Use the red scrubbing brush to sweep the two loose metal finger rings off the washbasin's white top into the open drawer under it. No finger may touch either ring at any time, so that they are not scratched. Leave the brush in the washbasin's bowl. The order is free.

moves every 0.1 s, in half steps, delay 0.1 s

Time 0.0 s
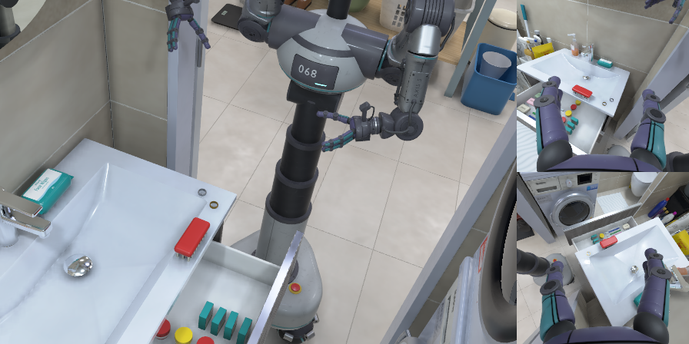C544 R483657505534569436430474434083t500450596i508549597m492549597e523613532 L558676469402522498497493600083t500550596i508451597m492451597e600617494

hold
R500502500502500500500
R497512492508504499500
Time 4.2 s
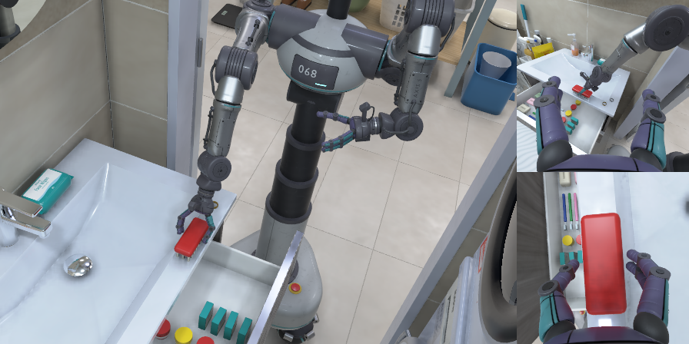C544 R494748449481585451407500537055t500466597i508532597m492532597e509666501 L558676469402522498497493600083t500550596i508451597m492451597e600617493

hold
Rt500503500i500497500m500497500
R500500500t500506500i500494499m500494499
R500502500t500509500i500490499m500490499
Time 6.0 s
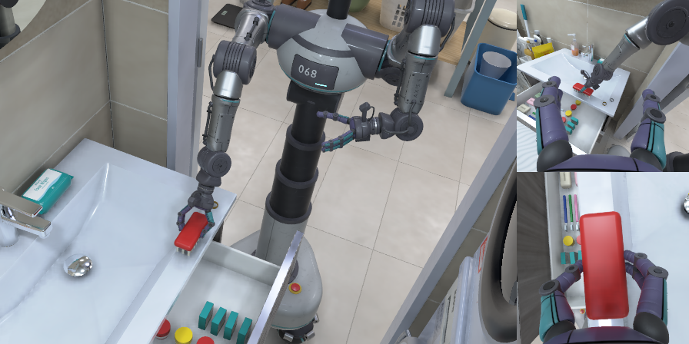C544 R493742452480585451407500537039t500476595i508526596m492526596e505658502 L558676469402522498497493600083t500550596i508451597m492451597e600617493

R486470580
R485490590
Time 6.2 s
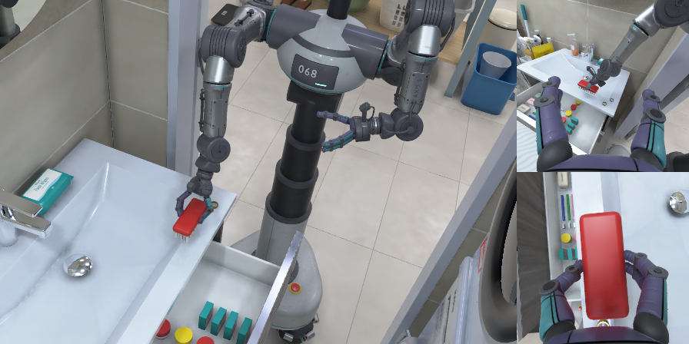C544 R491738460479585451407499538039t500476595i508526596m492526596e497652507 L558676469402522498497493600083t500550596i508451597m492451597e600617493

R484504594500502500500
R482508596
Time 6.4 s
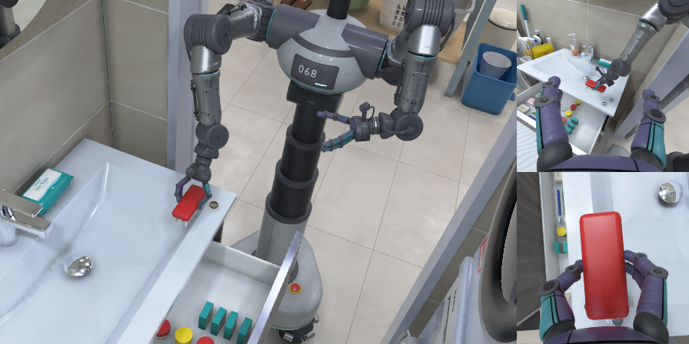C544 R489738471479585451408499538039t500476595i508526596m492526596e489651512 L558676469402522498497493600083t500550596i508451597m492451597e600617493

R482512596500502498500
R484520592
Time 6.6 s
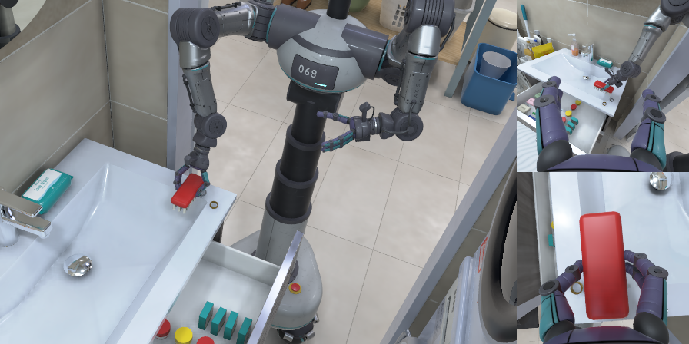C544 R487739481479584451408500539039t500476595i508526596m492526596e481652518 L558676469402522498497493600083t500550596i508451597m492451597e600617493

R487526577502502500500
R490528557
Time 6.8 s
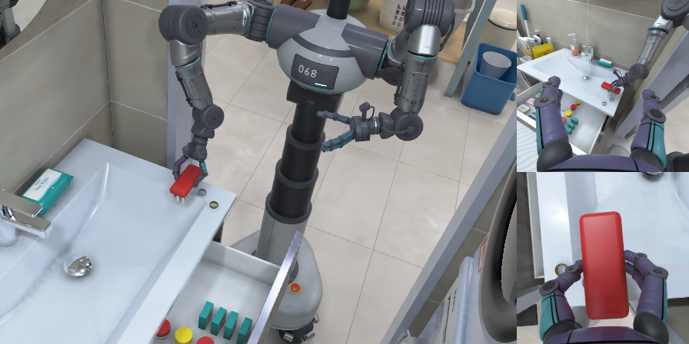C544 R486742490479585451408500539039t500476595i508526596m492526596e476655522 L558676469402522498497493600083t500550596i508451597m492451597e600617493

R494522536
hold
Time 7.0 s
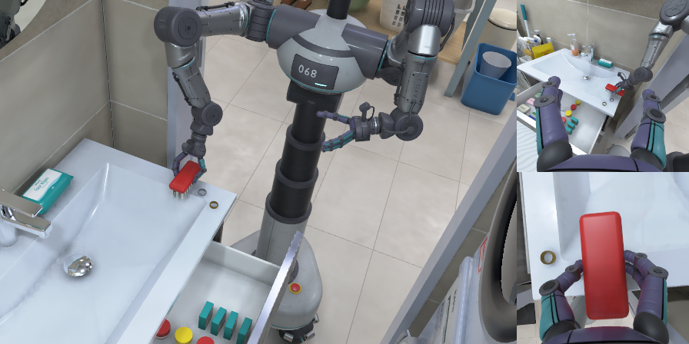C544 R485745494479585451408500539039t500476595i508526596m492526596e474657524 L558676469402522498497493600083t500550596i508451597m492451597e600617493

R499502504
hold
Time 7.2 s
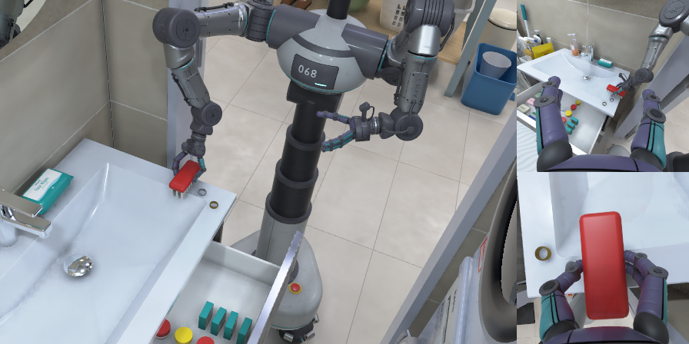C544 R485745495479585452408500539039t500476595i508526596m492526596e474658524 L558676469402522498497493600083t500550596i508451597m492451597e600617493

hold
R506510497498500500500
R515520493
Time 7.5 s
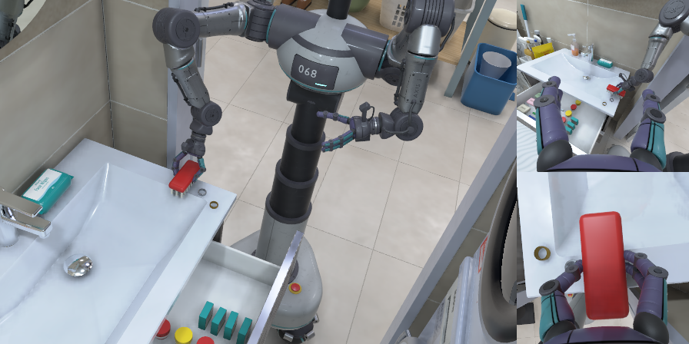C544 R485745495479585451408500540039t500476595i508526596m492526596e474659524 L558676469402522498497493600083t500550596i508451597m492451597e600617493

R526514487
R536504486
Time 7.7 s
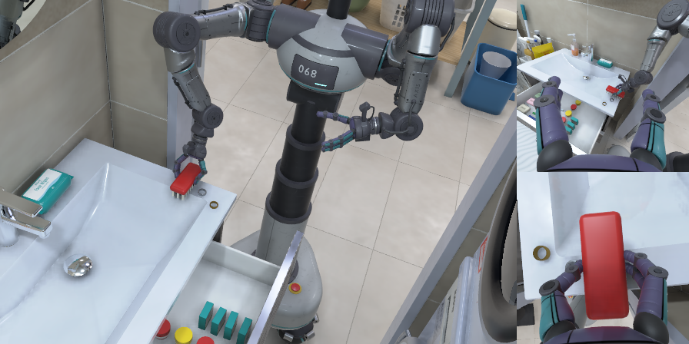C544 R487748494479584451408500540039t500476595i508526596m492526596e476661521 L558676469402522498497493600083t500550596i508451597m492451597e600617493

R535500490500508500500
R527498493500518500500
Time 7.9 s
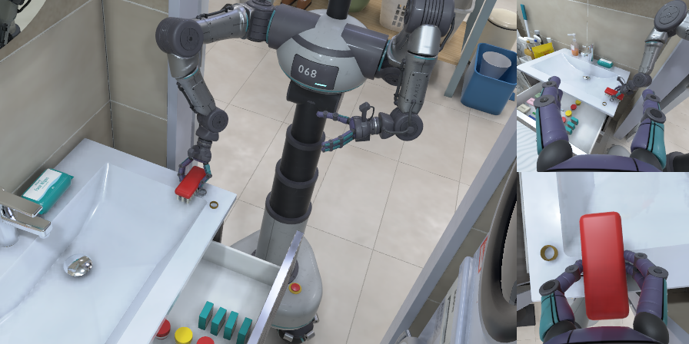C544 R491748492478584451409500540039t500476595i508526596m492526596e478662518 L558676469402522498497493600083t500550596i508451597m492451597e600617493

R520498497500524500500
R516500499500528500500
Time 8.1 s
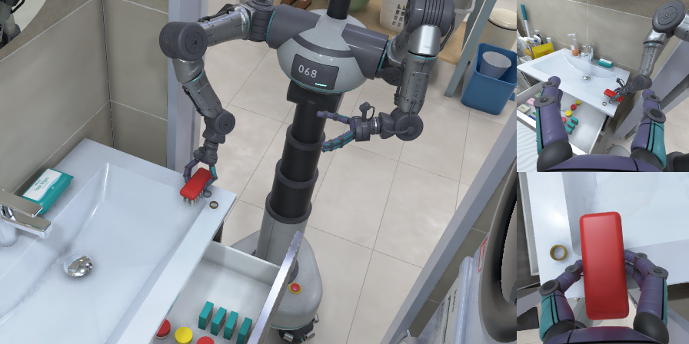C544 R493748491475584452411500546039t500476595i508526596m492526596e479662517 L558676469402522498497493600083t500550596i508451597m492451597e600617493

R514500500498534500500
R514498500498536500500
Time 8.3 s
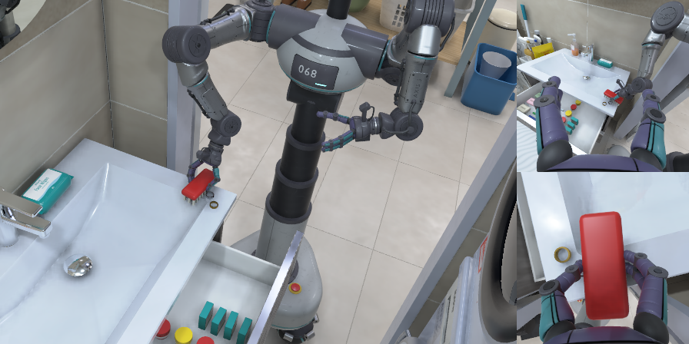C544 R495748491469584456418500558039t500476595i508526596m492526596e482664515 L558676469402522498497493600083t500550596i508451597m492451597e600617493

R514498500500534500500
R514500500500532500500
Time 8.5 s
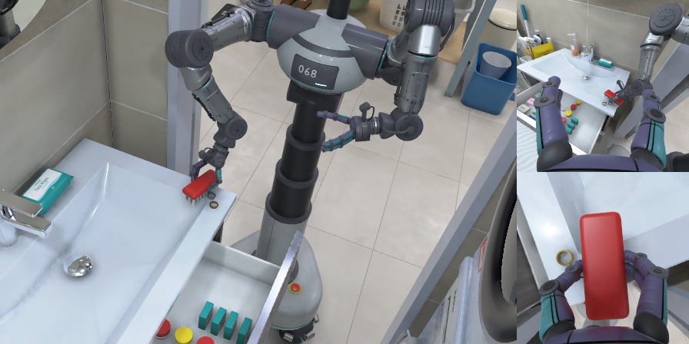C544 R497748491463584461427500568039t500476595i508526596m492526596e484665513 L558676469402522498497493600083t500550596i508451597m492451597e600617493

R516500497500530500500
R515498493500526500500
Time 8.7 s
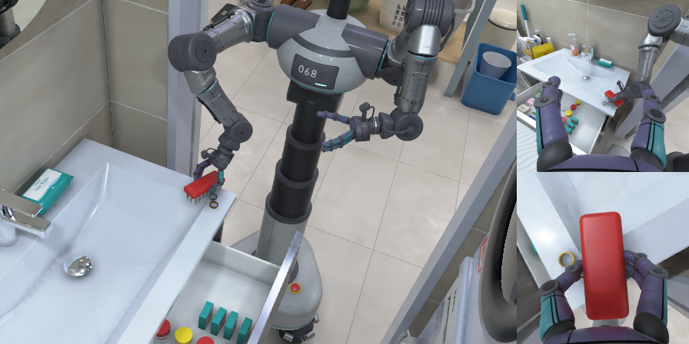C544 R498748491459584465436500577039t500476595i508526596m492526596e486666511 L558676469402522498497493600083t500550596i508451597m492451597e600617493

R519500482500516500500
R525500469500508500500
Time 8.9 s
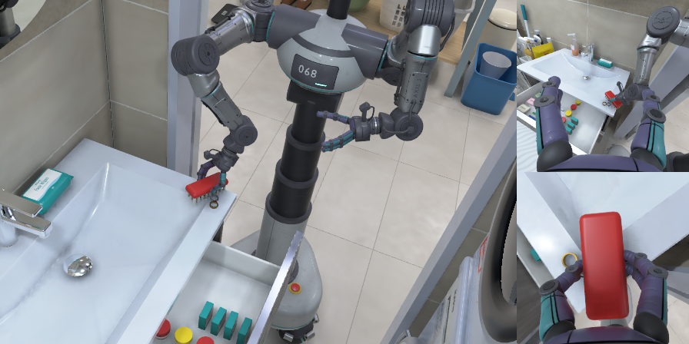C544 R500748490456584469443500582039t500476595i508526596m492526596e488667510 L558676469402522498497493600083t500550596i508451597m492451597e600617493

R528498461
R529498458
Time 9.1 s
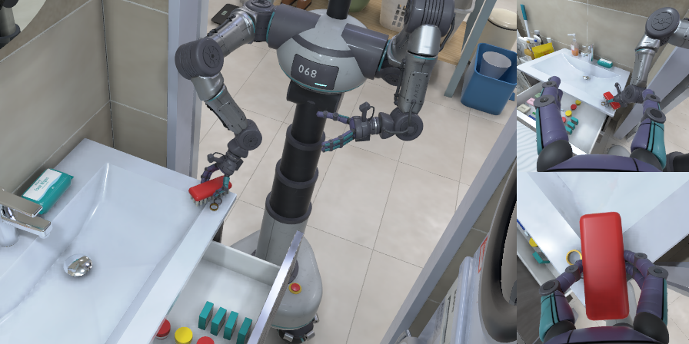C544 R503748486455584470445500583039t500476595i508526596m492526596e491668508 L558676469402522498497493600083t500550596i508451597m492451597e600617493

R530500460
R528500463
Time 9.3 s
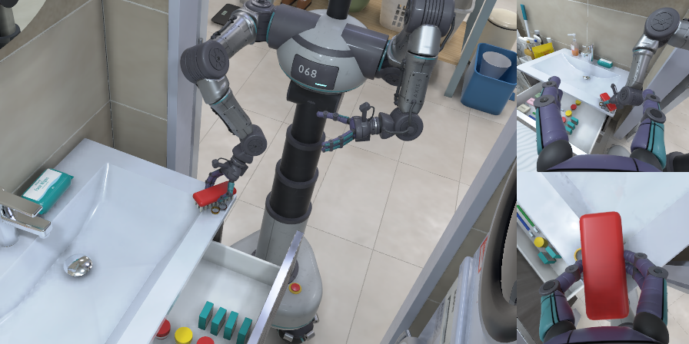C544 R506748482455584470445500583039t500476595i508526596m492526596e494668506 L558676469402522498497493600083t500550596i508451597m492451597e600617493

R523498468
R516498477
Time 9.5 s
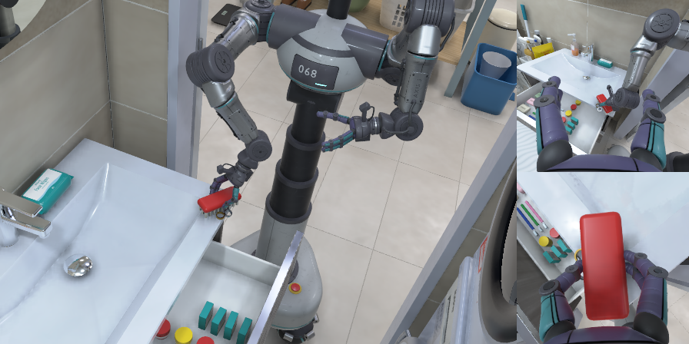C544 R508748478455584470445500583039t500476595i508526596m492526596e496669505 L558676469402522498497493600083t500550596i508451597m492451597e600617493

R508500488
hold
